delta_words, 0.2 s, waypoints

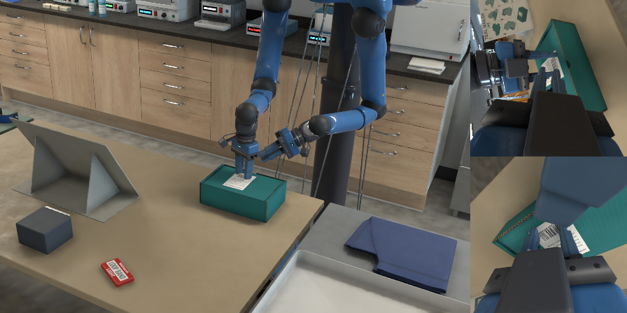R 59 913 1688, -1 100 -2, 63 -1 -78, 38. L 127 861 1718, -86 49 -15, 48 87 8, 13. Base. Camera 1007, 1 45 89, 100 -3 0

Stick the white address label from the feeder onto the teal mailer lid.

R left 10 up 31 away 6 tipaway 0 L down 1 cw 1 B500500500
